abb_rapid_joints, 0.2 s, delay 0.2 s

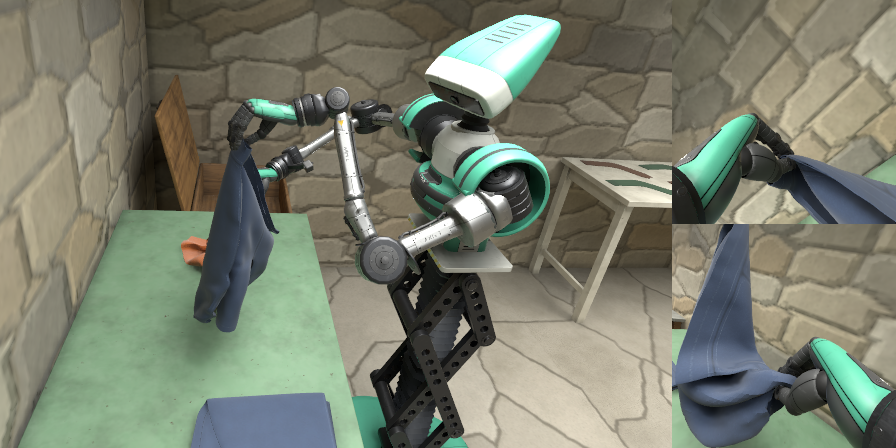R joints 65 69 -84 110 -165 5 -101, 532 -146 1131, 37 52 -77, 77 29 57, 0, tips 16 34 123, 22 50 126, 4 44 124, -12 47 122, -28 85 110. L joints 59 12 -31 113 3 -94 25, 555 74 1389, 59 8 -80, -81 12 -58, 0, tips 16 -37 126, 21 -51 126, 7 -49 126, -12 -47 122, -28 -49 109. Torso joints 429. Base. Camera 566 1079 1750, -21 -86 -47, -98 18 11
T_ROB_R: MoveAbsJ [64.5,68.7,-83.5,110.0,-164.9,5.3,-101.4], vmax, fine, tool0;
T_ROB_R: g_MoveTo 0.0;
T_ROB_R: Set_thumb [16.0,34.3,122.6];
T_ROB_R: Set_index [21.7,49.9,125.6];
T_ROB_R: Set_middle [4.1,44.0,124.3];
T_ROB_R: Set_ring [-12.1,47.1,121.9];
T_ROB_R: Set_little [-27.7,85.4,109.8];
T_ROB_L: MoveAbsJ [58.7,12.0,-31.3,112.8,2.9,-93.8,25.1], vmax, fine, tool0;
T_ROB_L: g_MoveTo 0.0;
T_ROB_L: Set_thumb [16.3,-36.8,125.6];
T_ROB_L: Set_index [20.9,-51.5,126.0];
T_ROB_L: Set_middle [7.2,-49.1,126.3];
T_ROB_L: Set_ring [-12.4,-46.7,121.9];
T_ROB_L: Set_little [-27.6,-49.0,109.4];
Set_torso [429.0];
Set_base [0.0,0.0,0.0];

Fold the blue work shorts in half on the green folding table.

T_ROB_R: MoveAbsJ [64.6,68.8,-83.6,110.0,-164.8,5.3,-101.4], vmax, fine, tool0;
T_ROB_R: Set_thumb [19.6,65.6,107.3];
T_ROB_R: Set_index [18.0,26.4,113.3];
T_ROB_R: Set_middle [5.3,35.8,119.4];
T_ROB_R: Set_ring [-12.1,47.9,121.9];
T_ROB_L: MoveAbsJ [58.7,11.9,-31.3,112.9,3.0,-93.9,25.0], vmax, fine, tool0;
T_ROB_L: Set_thumb [21.2,-79.7,101.7];
T_ROB_L: Set_index [18.8,-26.9,114.2];
T_ROB_L: Set_middle [4.7,-37.0,119.3];
T_ROB_L: Set_ring [-12.4,-47.4,121.9];
T_ROB_L: Set_little [-27.8,-49.5,109.4];
